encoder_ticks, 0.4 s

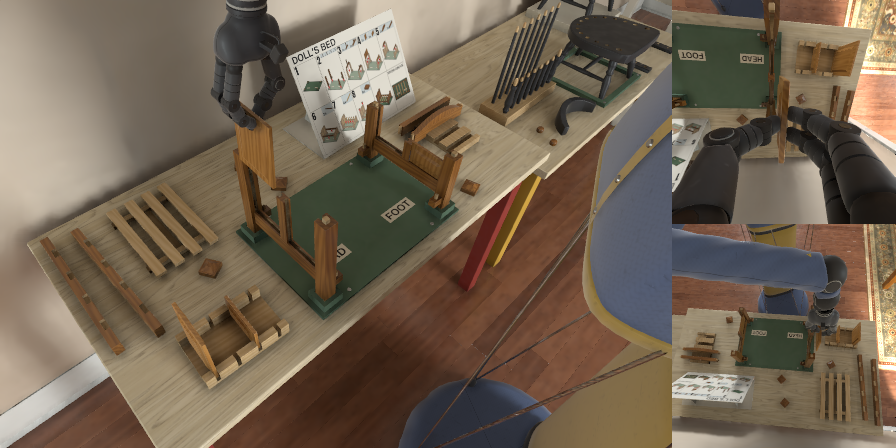R joints 104 26 -109 108 -69 6 105, 727 -24 1189, 5 9 -100, 39 92 10, 2, tips 0 -14 176, 15 11 178, -15 11 178. Torso joints 939. Base. Camera 317 528 1694, 26 -59 -77, -91 -42 2
3228,2341,813,3276,1262,2113,3243,2,0,-14,176,15,11,178,-15,11,178,939,0,0,2048

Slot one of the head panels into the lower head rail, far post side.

3238,2361,806,3276,1259,2128,3220,0,0,9,165,15,-6,170,-15,-7,169,939,0,0,2048
